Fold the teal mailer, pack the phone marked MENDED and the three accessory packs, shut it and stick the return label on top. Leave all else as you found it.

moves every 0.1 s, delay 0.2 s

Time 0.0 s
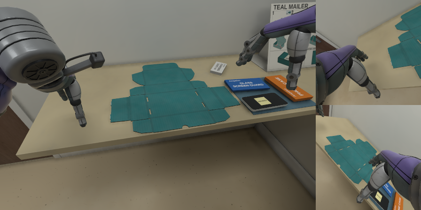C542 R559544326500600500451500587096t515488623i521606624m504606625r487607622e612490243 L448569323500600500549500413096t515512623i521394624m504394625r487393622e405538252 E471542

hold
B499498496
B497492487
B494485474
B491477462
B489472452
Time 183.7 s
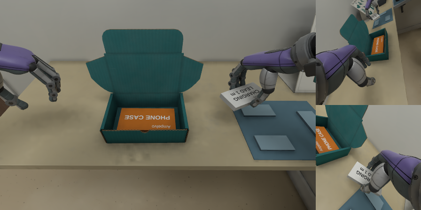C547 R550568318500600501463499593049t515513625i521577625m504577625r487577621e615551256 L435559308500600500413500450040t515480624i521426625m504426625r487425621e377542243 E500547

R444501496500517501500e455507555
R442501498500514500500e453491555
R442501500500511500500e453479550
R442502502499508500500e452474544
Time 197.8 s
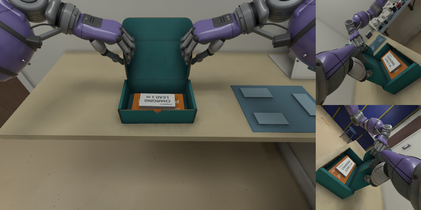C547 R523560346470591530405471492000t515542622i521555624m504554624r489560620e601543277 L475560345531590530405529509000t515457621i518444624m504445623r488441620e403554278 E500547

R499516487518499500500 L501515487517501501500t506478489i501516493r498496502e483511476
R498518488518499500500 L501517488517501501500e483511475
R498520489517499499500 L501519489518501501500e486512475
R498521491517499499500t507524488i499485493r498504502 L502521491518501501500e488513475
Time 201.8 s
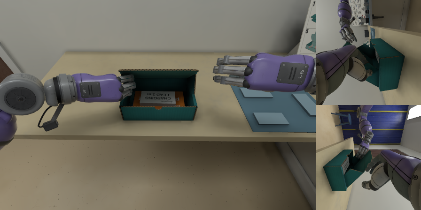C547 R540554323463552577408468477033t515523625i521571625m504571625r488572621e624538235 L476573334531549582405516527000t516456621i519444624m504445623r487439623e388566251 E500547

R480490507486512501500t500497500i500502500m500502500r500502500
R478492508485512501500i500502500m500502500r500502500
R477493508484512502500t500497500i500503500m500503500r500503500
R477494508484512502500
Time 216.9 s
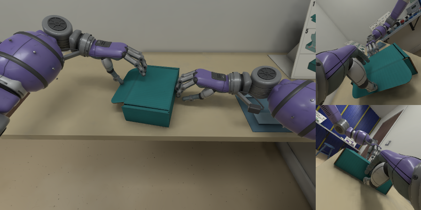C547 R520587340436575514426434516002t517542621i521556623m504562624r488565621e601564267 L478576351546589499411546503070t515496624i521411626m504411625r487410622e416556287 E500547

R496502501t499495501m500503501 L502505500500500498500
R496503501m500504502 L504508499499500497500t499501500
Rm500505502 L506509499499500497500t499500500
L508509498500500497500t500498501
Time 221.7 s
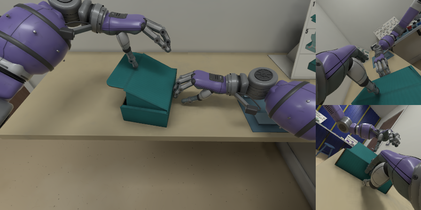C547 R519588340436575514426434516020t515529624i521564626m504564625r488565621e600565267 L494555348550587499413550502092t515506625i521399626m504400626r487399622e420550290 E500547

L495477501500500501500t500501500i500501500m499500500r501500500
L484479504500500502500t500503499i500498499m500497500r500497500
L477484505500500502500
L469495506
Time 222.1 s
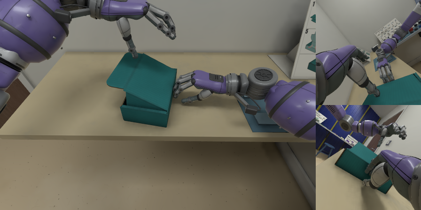C547 R519588340436575514426434516020t515529624i521564626m504564625r488565621e600565267 L495545348549587499413549502096t515510624i521399626m504396626r488396622e420543292 E500547

L465507507500500501500
L467516507500500501500
L475521505
L484518503
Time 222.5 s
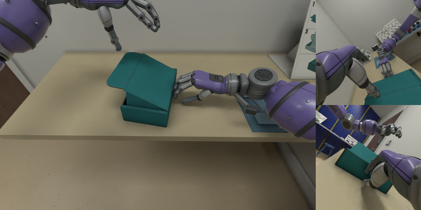C547 R519588340436575514426434516020t515529624i521564626m504564625r488565621e600565267 L482545351548588499412548502096t515512623i521399626m504394626r487393622e417542291 E500547

L494509501
L499502500
hold
hold
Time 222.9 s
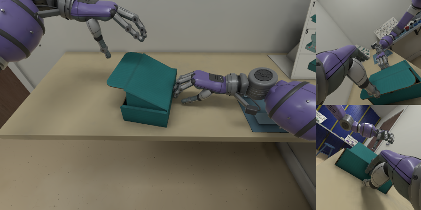C547 R519588340436575514426434516020t515529624i521564626m504564625r488565621e601565267 L476550352547588499412547502096t515512623i521399626m504394626r487393622e416544290 E500547

hold
hold
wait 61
L502513500500500506500
L504525500500500511500e500499501
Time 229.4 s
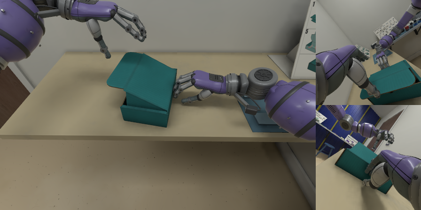C547 R519588340436575514426434516020t515529624i521564626m504564625r488565621e600565267 L476550352547588499412547502096t515512623i521398625m504394626r487393622e416544290 E500547

L505528500500500512500
L505524501500500511500
L508516500500500507500
L511510498500500504500
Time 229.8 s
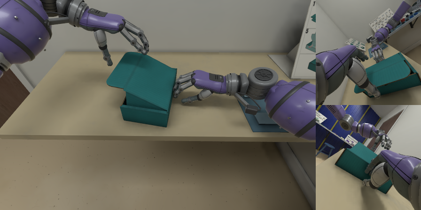C547 R519588340436575514426434516020t515529624i521564626m504564625r488565621e601565267 L477560352533594499406533502096t515512623i521398625m504394626r487393622e416544290 E500547

L510506497
L509504498
L509504499500500499500
L509504498500500498500
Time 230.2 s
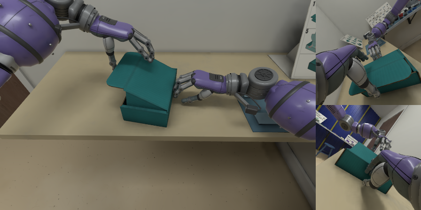C547 R519588340436575514426434516020t515529624i521564626m504564625r488565621e601565267 L481563351530596499404530502096t515513623i521397625m504394626r487393622e417545291 E500547

L509504498500500497500
R499500500m500503501 L510504498500500497500t501495502
L511505498500500495500
L512505497500500494500t502491503
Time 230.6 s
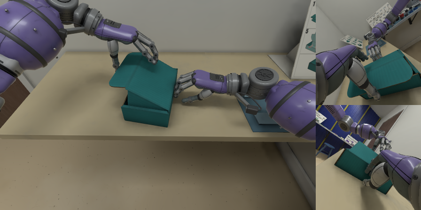C547 R519588340436575514426434516019t515529624i521564626m504562624r488565621e601565267 L484565350532595499405532502096t514518621i521397625m504394626r487393622e418547291 E500547

Rm500505502 L513505497500500493500t502488504
Rm500506502 L514504497500500492500t502486505
Rm500507502 L513504497500500491500t502487504
L512504497500500491500t502488504
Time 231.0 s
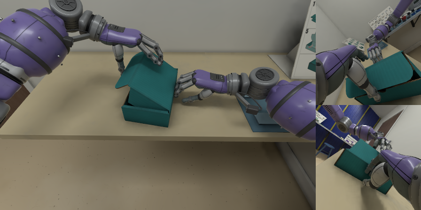C547 R519588340436575514427434516019t515529624i521564626m504561624r488565621e601565267 L489567349540592499408540502096t514516622i521397625m504394626r487393622e419551290 E500547

Rm500508502 L512503497500501492500t502490503
L511503497499501494500
Lt501494501
Rm500507502 L503501499500500498500
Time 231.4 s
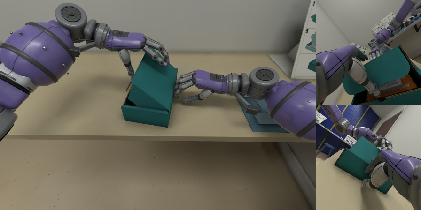C547 R519588340436575514427434516019t515529624i521564626m504563625r488565621e601565267 L493568348548588499412548502096t516509624i521397625m504394626r487393622e420555289 E500547

Rm500507502 Lt500497500
hold
L501499500t500498500
Lt500498500
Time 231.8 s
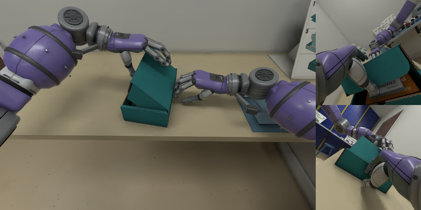C547 R519588340436575514426434516020t515529624i521564626m504565625r488565621e601565267 L494568348550587499413550502096t516508624i521397625m504394626r487393622e420556288 E500547

Lt499500500
hold
hold
hold
Rm500504501
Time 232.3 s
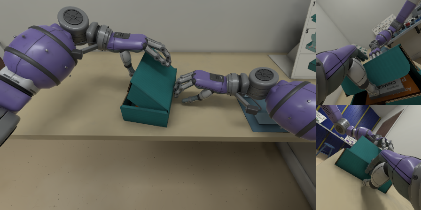C547 R519588340436575514426434516021t515529624i521564626m504565626r488565621e601565267 L494568348550587499413550502096t515510623i521397625m504394626r487393622e420556288 E500547

hold
hold
hold
Rm500503501
hold
hold
Lt501497500
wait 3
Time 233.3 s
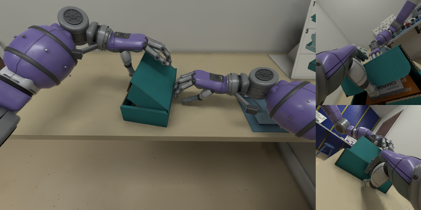C547 R519588340436575514426434516020t515529624i521564626m504565626r488565621e601565267 L494568348550587499413550502096t516509623i521396625m504394626r487393622e420556288 E500547

Rm500503500
Rm500502500
hold
hold
hold
hold
Rm499503501
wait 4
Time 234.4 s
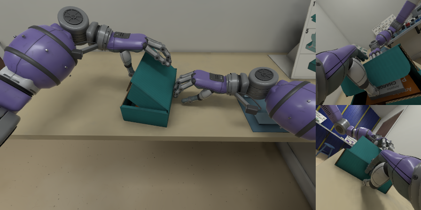C547 R519588340436575514426434516020t515529624i521564626m504564625r488565621e601565267 L494568348550587499413550502096t516509622i521396625m504394626r487393622e420556288 E500547

Lt500499501
Rm500503502
hold
Rm501503501
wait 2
Lt500496501
L499501500t500497500
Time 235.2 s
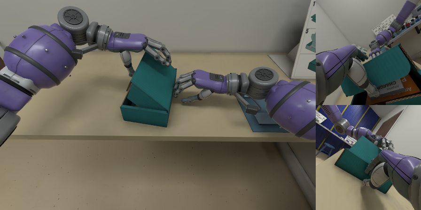C547 R519588340436575514426434516020t515529624i521564626m504564626r488565621e601565267 L494568348550587499413550502096t515511623i521396625m504394626r487393622e420556288 E500547

L493501501
L487502502t500497501
L483501503t500499501
L482500504t501497501i501500500m500502500r500502500e493495498
Rm499503500 L481498504500499501500i501500500e492493499
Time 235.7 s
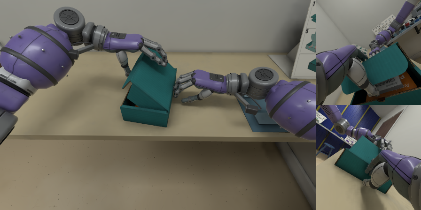C547 R519588340436575514426434516020t515529624i521564626m504564626r488565621e601565267 L491568349550587499413550502096t515509623i521396625m504394626r487393622e419556288 E500547

L483496503t500498501i500502500m500504499r500504500e493493499
L488494502500500503500t499501501m500503500
Rm500501500 L494493501500500504500t499499501i499501500
L498492500500500505500i500499499m500503500r500503500
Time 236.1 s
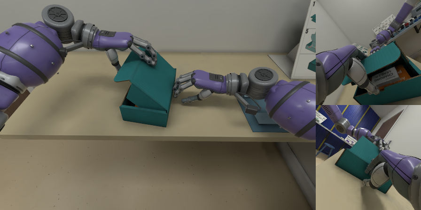C547 R519588340436575514426434516021t515529624i521564626m504566625r488565621e601565267 L483567350549587499413549501092t515507624i521401626m504398625r487397622e416553287 E500547

Rm500500501 L499493500500500505500t500496500m500505500r500504500
L500493500500500505500r500504500
Rm500499500 L501495500500500505500t500497499i500500498m500505500r500504500
L502497500500500506500t500497500i500502498m500504500r500504500
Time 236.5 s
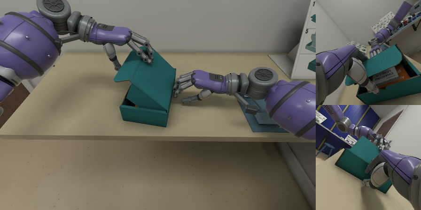C547 R519588340436575514426434516021t515529624i521564626m504566626r488565621e601565267 L482564350542591499409542502085t515503625i521405627m504402625r487401622e416550289 E500547

Rm500499499 L502497499500500506500t500494501i500497499m500502500
Rm500499500 L502498499500500506500t500499500i500495499r500499500
L502499499501500506500t500497500i500503500m500505500r500504500
L503500500500500506500i500510499
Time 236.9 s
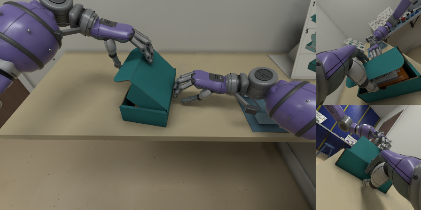C547 R519588340436575514426434516020t515529624i521564626m504565625r488565621e600565267 L482563350536593499407536501080t515499625i521403626m504406625r487405622e417548290 E500547

L503500500500500506500t500497500i500505500m500505500
Lt500497500i500503500m499500500r500503500
Lt500496500i500502500m500501500r500506500
Lt500495500i500503500m500502500
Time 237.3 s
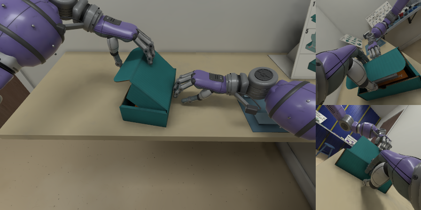C547 R519588340436575514426434516020t515529624i521564626m504565626r488565621e600565267 L483563350528596499404528502072t515497625i521409625m504410625r487409622e418545291 E500547

Lt500494500i500504500m500504500r500501500
Lt500494500i500504500m500504500r500501500
L498499500500500501500t500493500i500505500m500505500
L495495500500501506500i500504500r500501500
L493490501500502510500t501495500
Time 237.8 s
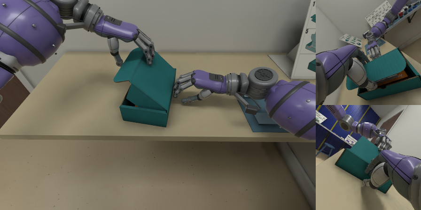C547 R519588340436575514426434516020t515529624i521564626m504565626r488565621e600565267 L483563350528596499404528502066t515493625i521413625m504411625r487411622e418545291 E500547

L498485500501502511500t500496500i500503500
L504486499501502511500t500494500i500504500m500505500r500501500
L509492497500503509500t499497500i500502500m500503500
L511500497500504506500t500499500i500501500m500501500
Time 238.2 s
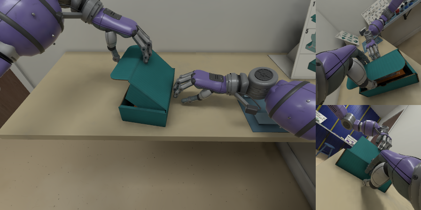C547 R519588340436575514426434516020t515529624i521564626m504565626r488565621e600565267 L481560350517599499402517504061t516490625i521415625m504414625r487412622e420540293 E500547

L509507497500503501500t500501500i500499500m500499500
L504511499500501498500
L499515500499500495500m500499500r500502500
L497517500499500492500t500495500i500503500m500502500r500504500
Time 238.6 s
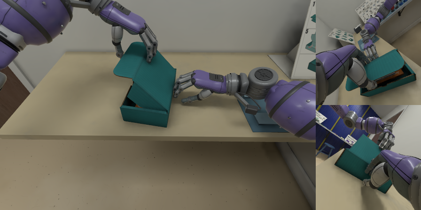C547 R519588340436575514426434516020t515529624i521564626m504564626r488565621e600565267 L484559349509600499401509508062t515492625i521416625m504415625r487412622e423537295 E500547

L498518500499500489500t501485500i500508500m500505500r500508500
L500517500499500487500t502473497i500513499m500508499r500502500
Rm500501500 L502517499498500485500t503462494i500517498m500510499r500503500e493520493
L504517499498500484500i500517498r500503500
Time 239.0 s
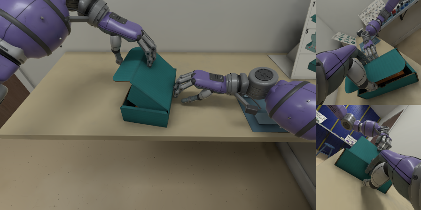C547 R519588340436575514426434516019t515529624i521564626m504563625r488565621e601565267 L484564349523597499403523508066t515496624i521416625m504414625r487416622e420545292 E500547

Rm501503500 L505517498498500485500t503467495m500510499r500505500
Rm501504501 L506517498498500487500t502470495i500518498
Rm500506502
Rm500507502 L505511498499501500500t502474496i500516499m500508499
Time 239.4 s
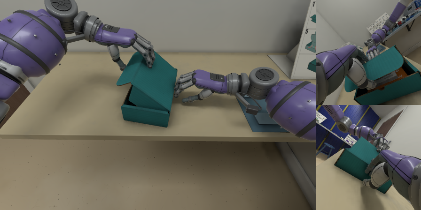C547 R519588340436575514427434516018t515529624i521564626m504560624r488565621e601565267 L485566349547588497412547508057t515487624i521417625m504415625r487415622e418553289 E500547

Rm500508503 Lt502476496i500515499
Rm500509503 Lt501477497i500514499m501507500
Lt501478497r501504500
Rm500510503 L503508499t501486499i500509500m500504500r500503500
